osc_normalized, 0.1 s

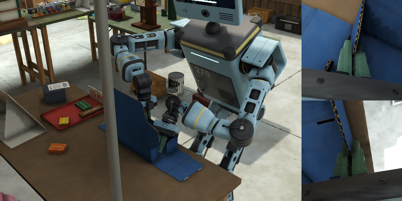R 453 -83 51, 2 16 -99, -100 -2 -2, 4. L 548 101 39, 65 20 -73, 28 -96 -2, 3. Base. Camera 1366 1025 956, -57 -67 -48, -76 65 -2

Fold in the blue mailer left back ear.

[-0.006, -0.012, -0.007, 0.000, 0.000, 0.000, 0.51, -0.003, 0.001, -0.005, 0.000, 0.000, 0.000, 1.00, 0.000, 0.000, 0.000]
